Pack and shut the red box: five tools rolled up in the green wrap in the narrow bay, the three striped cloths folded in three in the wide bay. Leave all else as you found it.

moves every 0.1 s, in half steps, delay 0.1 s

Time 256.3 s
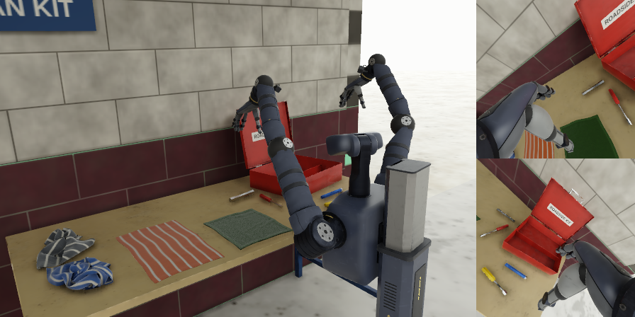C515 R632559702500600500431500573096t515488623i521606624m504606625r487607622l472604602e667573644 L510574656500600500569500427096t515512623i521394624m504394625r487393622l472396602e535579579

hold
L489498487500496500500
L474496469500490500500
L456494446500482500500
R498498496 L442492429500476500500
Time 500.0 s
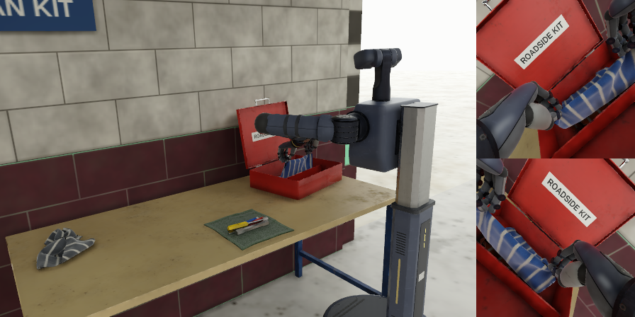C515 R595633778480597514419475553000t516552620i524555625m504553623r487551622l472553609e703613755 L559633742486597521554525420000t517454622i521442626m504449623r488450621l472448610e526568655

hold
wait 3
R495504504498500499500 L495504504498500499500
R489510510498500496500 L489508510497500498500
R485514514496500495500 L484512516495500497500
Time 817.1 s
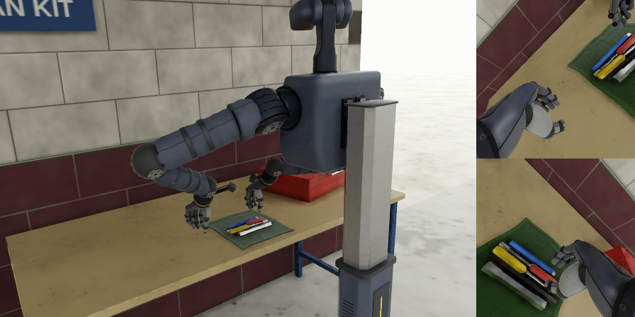C515 R510651626499600502435498576032t515523624i521570625m504571625r487572622l472574609e606603626 L462648576499600502543503410030t515476624i521430625m504430626r487431622l473428609e441561489

R465500500499506502500m500501501
R465502500499506502500
R465504500
R469508500502504501500
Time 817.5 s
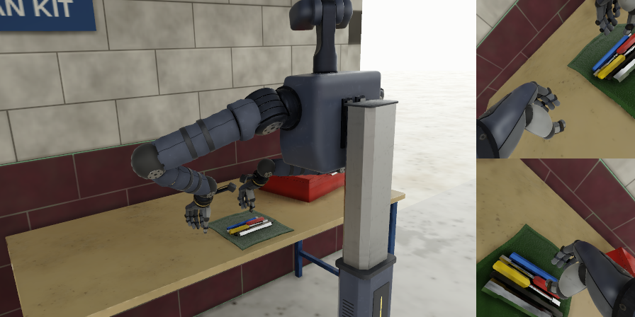C515 R502651627498600502438498579034t515522624i521571625m504571625r487572622l472574609e598604623 L462648576499600502543503410030t515476624i521430625m504430626r487431622l473428609e441561489

R475514499502504501500
R479522497
R484526495
R489526496
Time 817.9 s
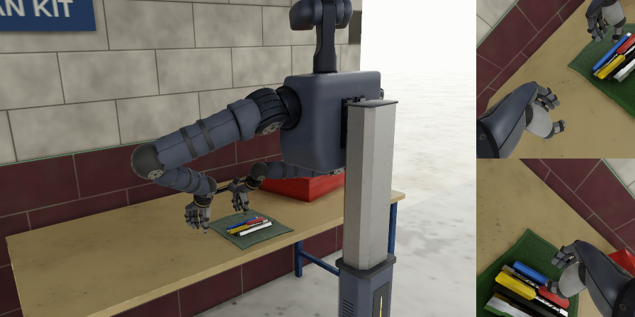C515 R496655627498600502440497580034t515522624i521571625m504571625r487572622l472574609e592605621 L462648576499600502543503410030t515476624i521430625m504430626r487431622l473428609e441561489

R490526497
R493520496
R497514498
hold
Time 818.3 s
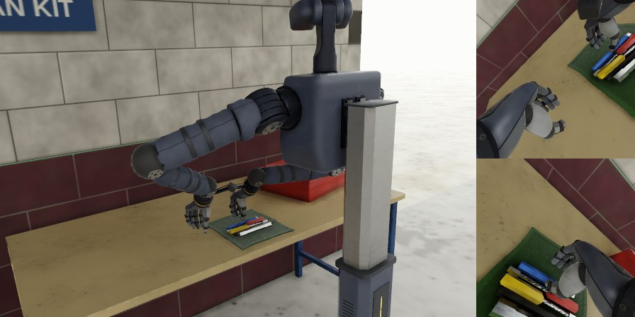C515 R494660626498600502440497580034t515522624i521571625m504571625r487572622l472574609e590606618 L462648576499600502543503410030t515476624i521430625m504430626r487431622l473428609e441561489

hold
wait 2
R500500500
R500504500
R500510500
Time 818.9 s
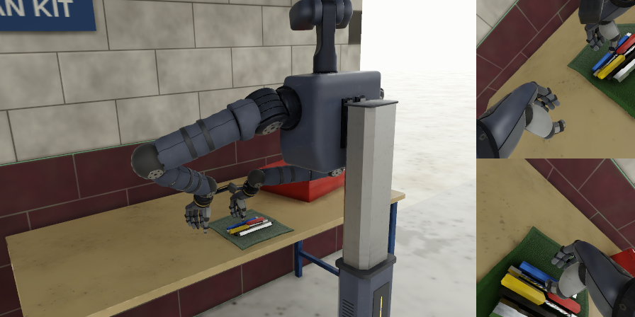C515 R494661626498600503440497580034t515522624i521571625m504571625r487572622l472574609e590606618 L462648576499600502543503410030t515476624i521430625m504430626r487431622l473428609e441561489

R500512500e496498502
R500510500
R499510502
R499510502
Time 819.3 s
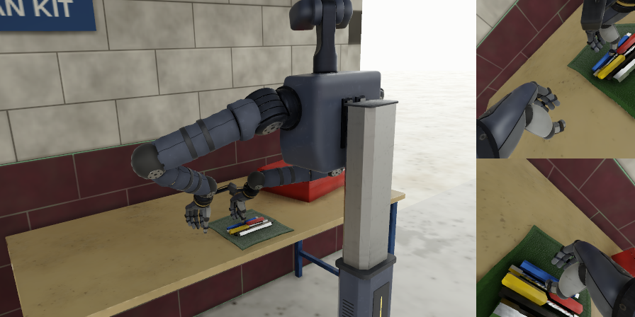C515 R494663626498600503440497580034t515522624i521571625m504571625r487572622l472574609e589606618 L462648576499600503543503410030t515476624i521430625m504430626r487431622l473428609e441561489

R498506503
R495502504
R494500506
R496502507
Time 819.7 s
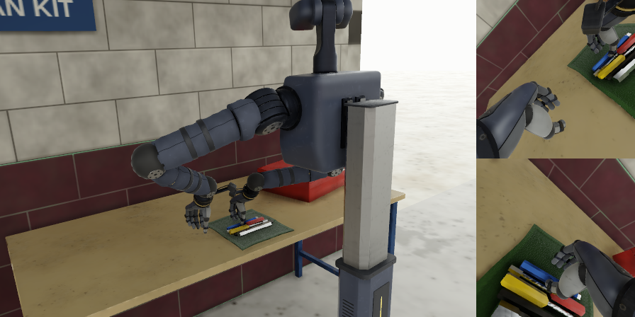C515 R493665627498600503440497580034t515522624i521571625m504571625r487572622l472574609e589606618 L462648576499600502543503410030t515476624i521430625m504430626r487431622l473428609e441561489

R496504507
R497504505t500500501
R498508503
R501512503
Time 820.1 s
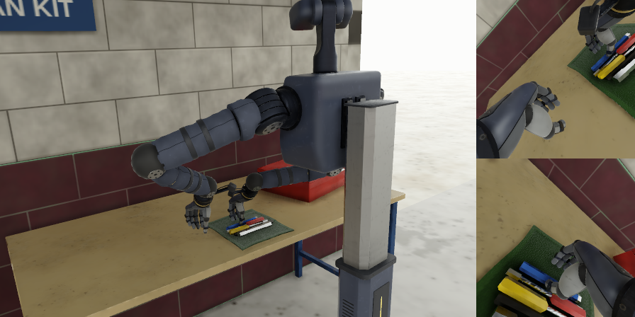C515 R492665628498600502440497580034t515522624i521571625m504571625r487572622l472574609e588606618 L462648576499600503543503410030t515476624i521430625m504430626r487431622l473428609e441561489

R502514501t500501500
R500510500
hold
hold
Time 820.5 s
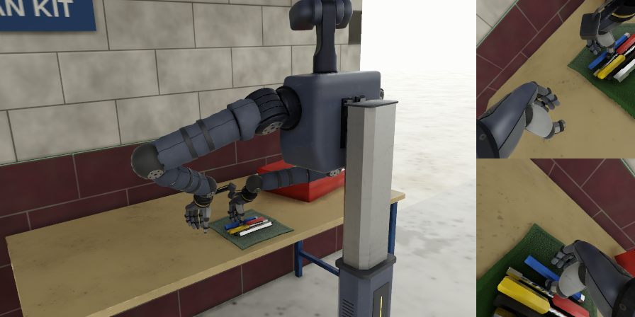C515 R492667628498600502440497580034t515522625i521571625m504571625r487572622l472574609e588606617 L462648576499600502543503410030t515476624i521430625m504430626r487431622l473428609e441561489

hold
hold
R501500498t500504500i500497500m500496500r500497500l500498500
R505502496t500505499i500499500m500499500r500494500l500494500
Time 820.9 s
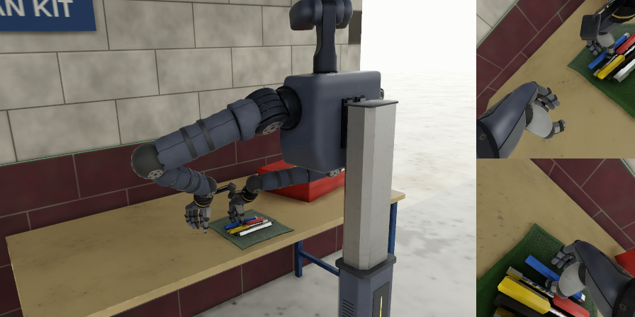C515 R492667628498600503440497580034t515522625i521571625m504571625r487572622l472574609e588606617 L462648576499600503543503410030t515476624i521430625m504430626r487431622l473428609e441561489

R506502494t501515497i500493499m500496499r500494500l500493500
R505500496t502524493i500488497m500493498r500495500l500494500
Rt503528490i500485496m500491497
R501500498t502519492i500487496r500498500l500498500
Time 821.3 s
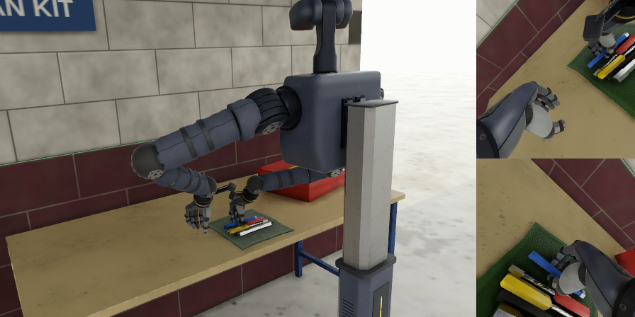C515 R493667627498600503440497580015t516536622i521565625m504566625r487565622l472567610e588606617 L462648576499600503543503410030t515476624i521430625m504430626r487431622l473428609e441561489

Rt502519492i499485495m500493498r501495499l500497500
Rt502520492i499484495m500492498
Ri499483495
Rt502522491i500483495m500492498l500498500
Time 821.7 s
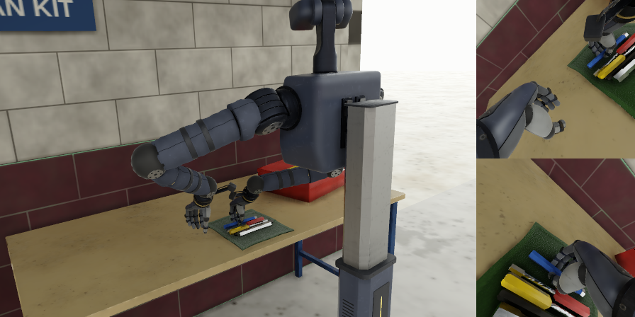C515 R493668627498600503440497580013t516537622i520565625m504564625r488563622l472564610e588606617 L462648576499600502543503410030t515476624i521430625m504430626r487431622l473428609e441561489

hold
Rt503523490i500483494m500492497r500497499
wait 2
R500496500
R500492500t502522490r500498499l501499500
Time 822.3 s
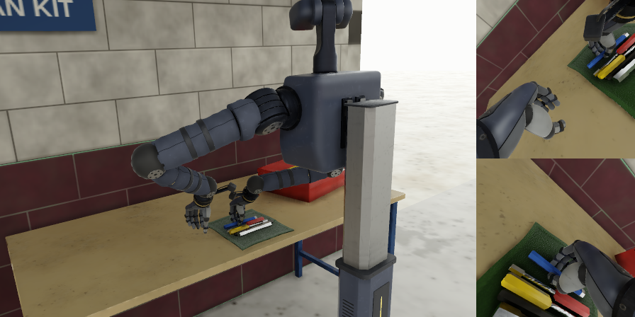C515 R493667627498600503440497580012t516537623i521564625m504563625r488562621l472562610e588606617 L462648576499600502543503410030t515476624i521430625m504430626r487431622l473428609e441561489

R502486501
R502482501
R500478500
R500476500t501521491i499484495r500499500
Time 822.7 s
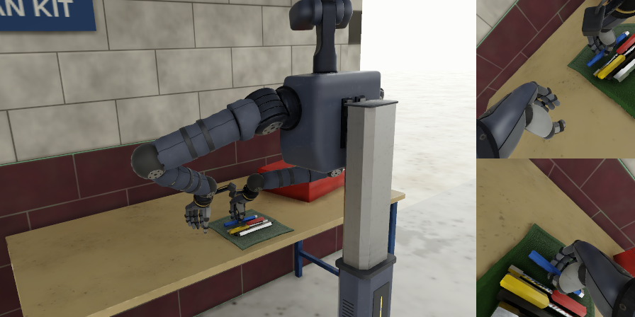C515 R493665627498600503440497580012t516537623i521564625m504563625r488561621l473561610e589606618 L462648576499600502543503410030t515476624i521430625m504430626r487431622l473428609e441561489

R501472498
R506470494e503494511
R514478485m501493497
R520488477500498500500t501520492i499485495
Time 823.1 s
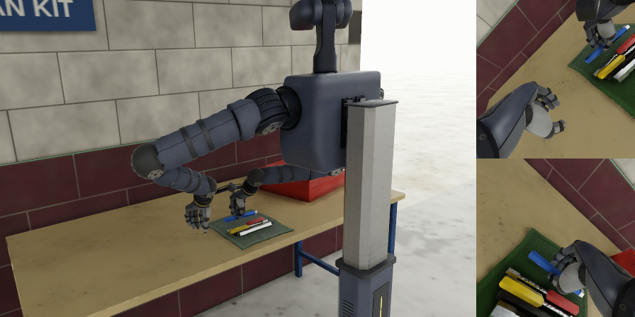C515 R493659626498600503440497580012t516537623i521564625m504563625r488562621l473561610e590605619 L462648576499600502543503410030t515476624i521430625m504430626r487431622l473428609e441561489

R525496473t501519492
R526498471500498500500r500499500
R527500470500496500500
R527502470
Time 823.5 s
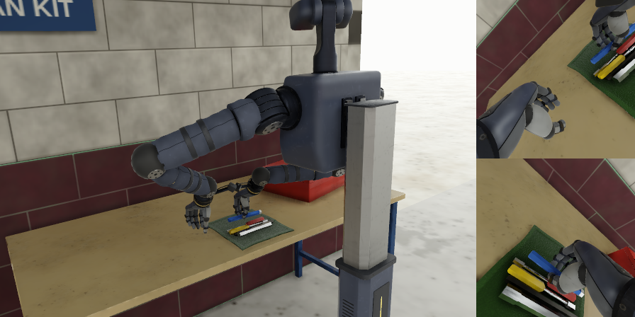C515 R498657621497600503439496579012t516536623i521564625m504563625r488562621l473561610e594607618 L462648576499600502543503410030t515476624i521430625m504430626r487431622l473428609e441561489

R525500473
R520500477498498499500
R515500483e510500503
R512500488
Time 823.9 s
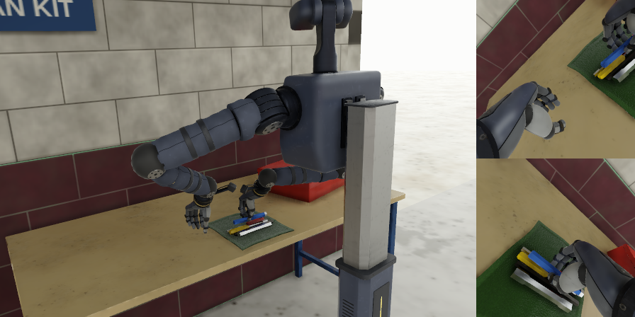C515 R504657615497600502438497578012t516536623i521564625m504563625r488562622l473561610e599608617 L462648576499600502543503410030t515476624i521430625m504430626r487431622l473428609e441561489

R506500494
hold
hold
hold
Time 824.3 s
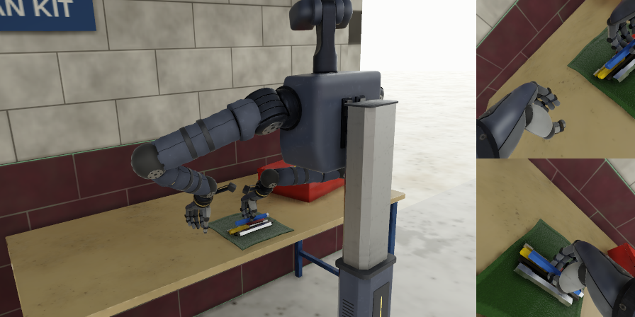C515 R505658613498600502437497578012t516536623i521564625m504563625r488562622l473561610e600608617 L462648576499600502543503410030t515476624i521430625m504430626r487431622l473428609e441561489

R500500500
R501506498
R501510498500498500500
R499510497
R499510497
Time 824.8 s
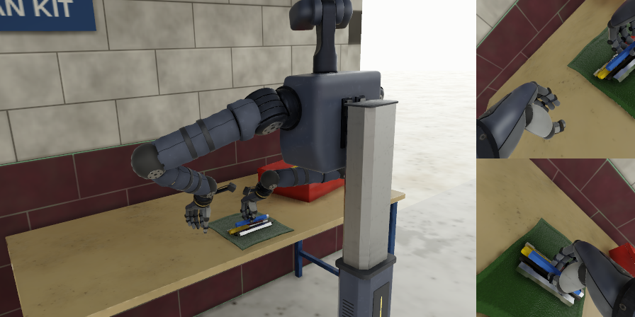C515 R505659613498600502437497577012t516536623i521564625m504563625r488562622l473561610e600608617 L462648576499600502543503410030t515476624i521430625m504430626r487431622l473428609e441561489

R499510497
R501510498
R501510498
hold
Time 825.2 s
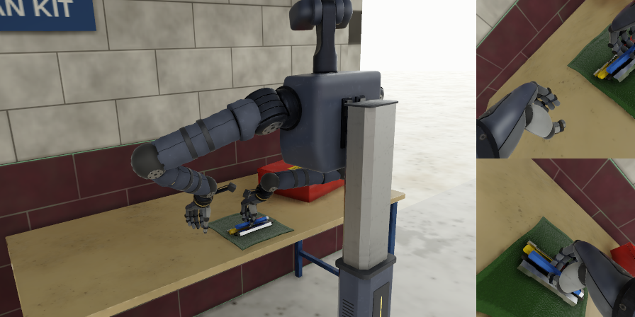C515 R505662612498600502437497577012t516536623i521564625m504563625r488562622l473561610e600609616 L462648576499600502543503410030t515476624i521430625m504430626r487431622l473428609e441561489

hold
Rt500518493i499486495
R500500500t500509497i500493498m500497499
Rt501500500i501500500m500501500r500501500
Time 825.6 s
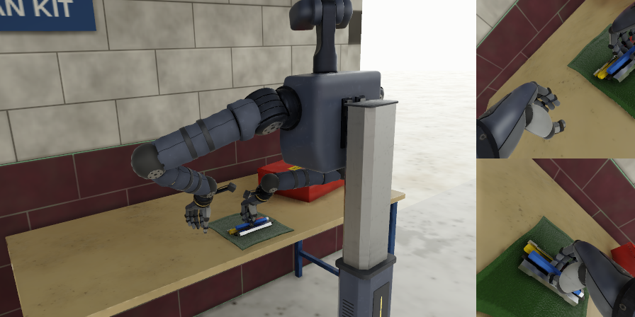C515 R505662612498600502437497577013t516536623i521564625m504563625r488562622l473561610e600609616 L462648576499600502543503410030t515476624i521430625m504430626r487431622l473428609e441561489

Rt500499500i500502500m500502500r500502500l500502500
Rt500498500i500503500m500503500r500503500l500504500
Rt500497500i500503500m500503500r500504500l500505500
Rt500494500i500502500m500502500r500505500l500508500
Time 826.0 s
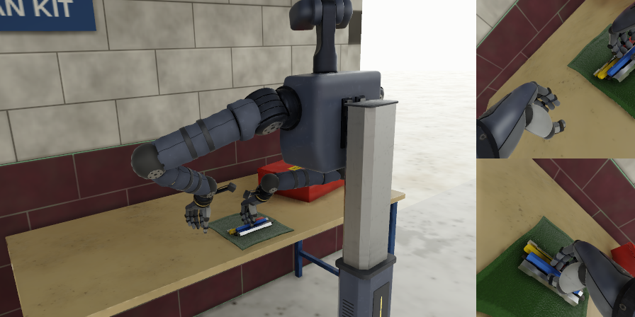C515 R505662612498600502437497577018t516534623i521567625m504566625r488564622l473564610e600609616 L462648576499600502543503410030t515476624i521430625m504430626r487431622l473428609e441561489

Rt499494501
Rt499495501
hold
hold
Rt500499500
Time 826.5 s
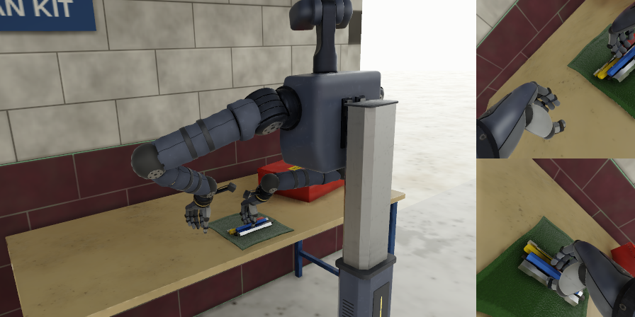C515 R505662612498600502437497577026t515526624i521568625m504568625r488568622l473571610e600609616 L462648576499600502543503410030t515476624i521430625m504430626r487431622l473428609e441561489

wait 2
R500498500t500498500i500501500m500502500r500501500l500501500
R500486500
R502472501t500495500i500504500m500505500r500504500l500504500
R510466503500498500500t500494500i500505500m500505500r500506500l500506500
R518466508
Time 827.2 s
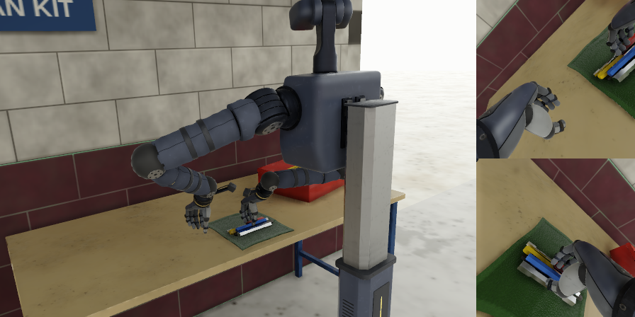C515 R505659612498600502437497577031t515524624i521570625m504570625r488570622l473572610e600609616 L462648576499600502543503410030t515476624i521430625m504430626r487431622l473428609e441561489

R531476514501496498500t500498500
R541488517500492500500e541484529
R548492521498492499500
R548492524498492499500
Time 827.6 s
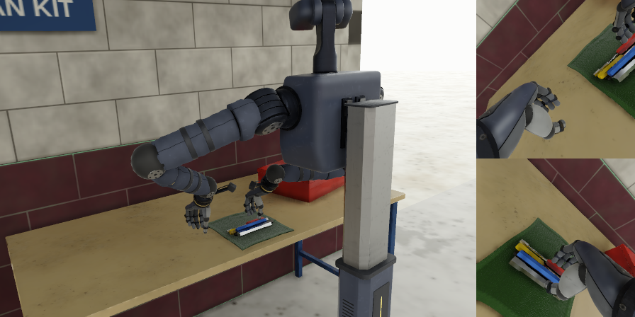C515 R511654615498600502434497575039t515519624i521574625m504574625r488575622l473577610e607606621 L462648576499600503543503410030t515476624i521430625m504430626r487431622l473428609e441561489

R549494522498492499500
R549496520498494499500
R548494521501494498500
R548494521500492500500
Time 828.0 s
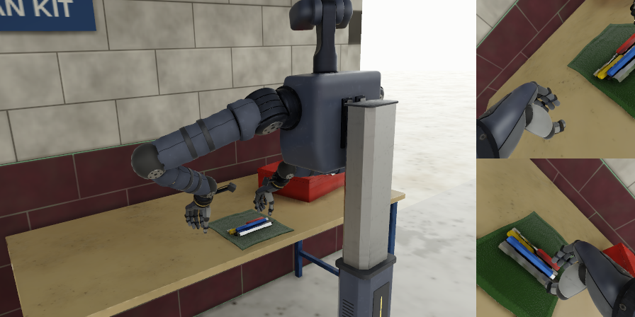C515 R522652620499600501430498571040t515519624i521574625m504574625r488575622l473577610e618602626 L462648576499600502543503410030t515476624i521430625m504430626r487431622l473428609e441561489

R544494519498494499500
R538496518498494499500e537472520
R527496514e528476516
R520498510500498500500e519484511
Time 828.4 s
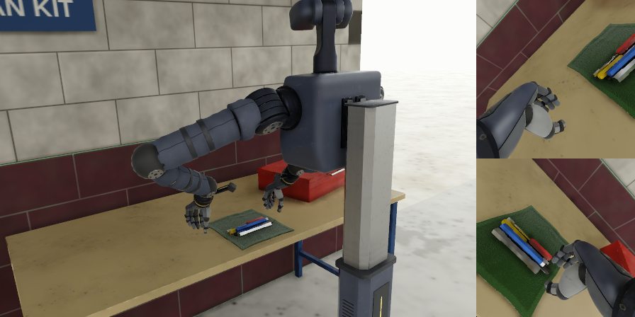C515 R532651624499600500426499568040t515519624i521574625m504574625r488575622l473577610e628596629 L462648576499600502543503410030t515476624i521430625m504430626r487431622l473428609e441561489

Re510494503
hold
R500500500
hold
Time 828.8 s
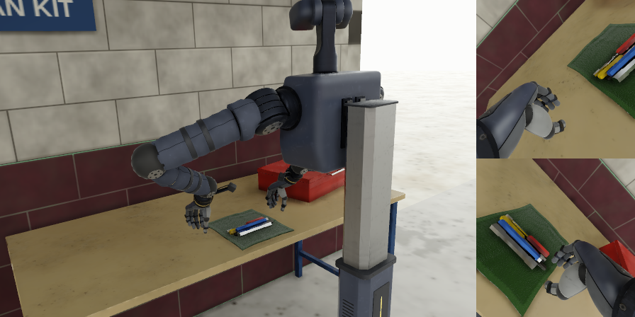C515 R534651625499600500426499567040t515519624i521574625m504574625r488575622l473577610e631594631 L462648576499600503543503410030t515476624i521430625m504430626r487431622l473428609e441561489

Rt500504500i500496500m500496500r500496500l500497500 L503500499t500497500i500503500m500503500r500502500l500503500
R503502495t500505500i500495500m500495500r500495500 L515504502t500494499i500502500m500502499
R508506486t500505500i500495500m500495500r500495500l500496500 L528508503t500498500i500502500m500502500
R511510478502500501500t500504500i500496500m500496500r500495500l500496500 L544510505t500496499
R510512476t500503500l500496500 L551510507t501491498i500504499m500503499e504526525
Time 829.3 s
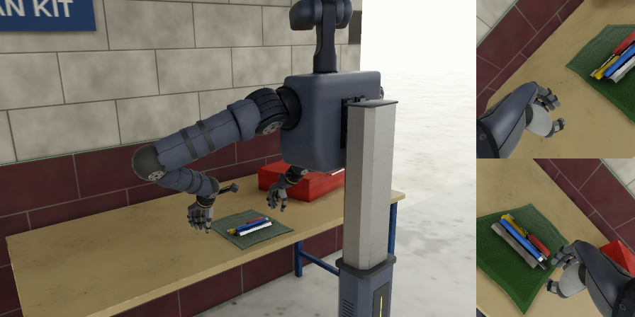C515 R535652624499600500426499567030t515524624i521569625m504569625r488570622l472574610e632595630 L465649576499600502543503410024t515472624i521433625m504433625r487432622l473431609e442562490

R511514474502500501500t500505499i500497499l500497500 L556512508502500501500t500501500i500501500m500501500e505530526
R511514474t500501500i500499500 L554512507e511534525
R512514472501500503500t500504500i500498500m500499500 L555514505e511534525
R512512472502500504500t500499501i500501501 L555514505502500501500
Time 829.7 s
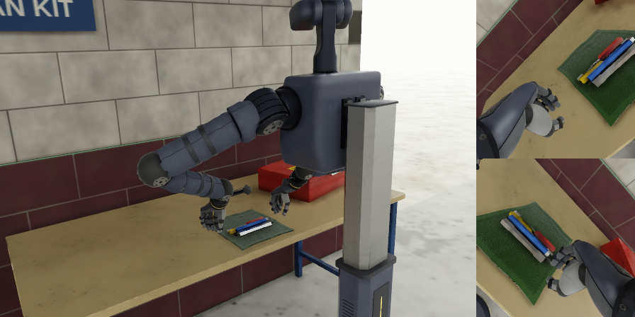C515 R537655618498600502426498567023t515528624i521566625m504567625r488567622l472570610e633597627 L477652578499600503543504410021t515470624i521434625m504434625r487433622l473431609e443569495

R511514474 L557514506
R510514476502500501500i500501500 L556514508502500501500
R511518478 L551520507
R510522483 L549526508
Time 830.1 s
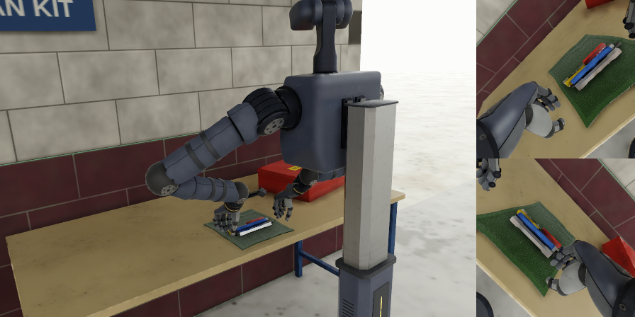C515 R540657613497600503426495567024t515528625i521566626m504566625r488567622l472570610e635599623 L489655579498600504543505410023t515472624i521434625m504434625r487433622l473431609e447577501

R508524486 L548530510e523536532
R506526490 L545530510
R507526492 L536530510
R505524496 L529530506
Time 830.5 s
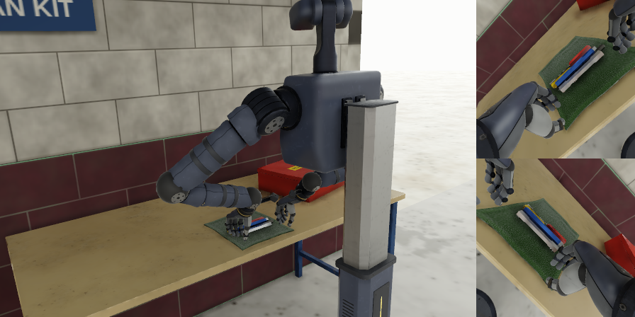C515 R541663609496600503426495567024t515527625i521566625m504566625r488567622l472570610e636600620 L499661581498600505543505410023t515472624i521434625m504434625r487433622l473431609e452586507

R502516497 L517524503
R501512498 L506518501
R498506499 L502510501
hold
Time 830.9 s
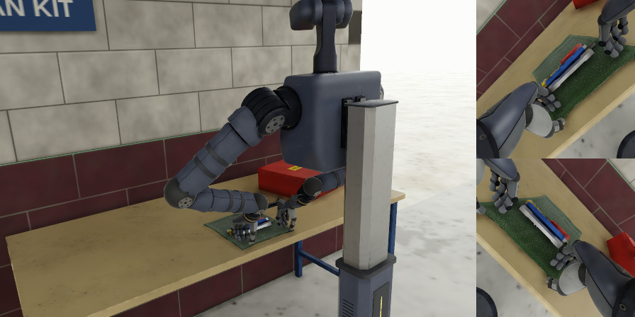C515 R542667609497600503426495567024t515527625i521566625m504566625r488567622l472570610e636601618 L503666582498600505543505410023t515472624i521434625m504434625r487433622l473431609e456590509

L500500500
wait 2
R500504500 L500504500
R500510500 L500510500
R500510500 L500510500
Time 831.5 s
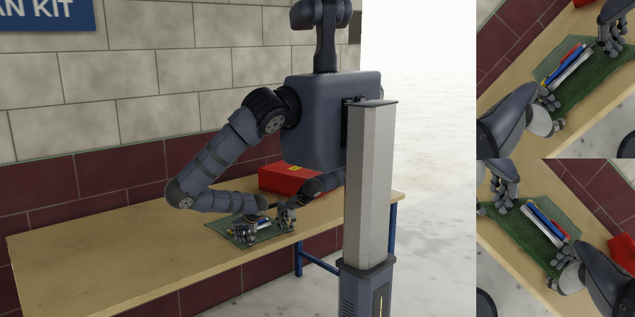C515 R542667609497600503426495567024t515527625i521566625m504566625r488567622l472570610e636601618 L503667582498600505543505410023t515472624i521434625m504434625r487433622l473431609e456590509

R500506500 L500506500
hold
hold
R503502499m500501500
R500504500 L498504499
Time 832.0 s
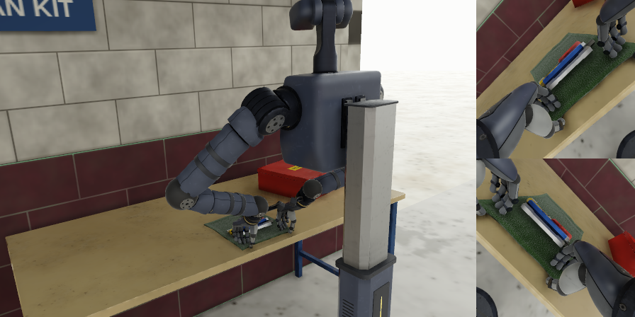C515 R542669609496600503426495567024t515527625i521566625m504566625r488567622l472570610e636601618 L503669582498600505543505410023t515472624i521434625m504434625r487433622l473431609e456591510

R500506500 L498506499
L500506500
R500508500 L500506500m500499500
L500508500
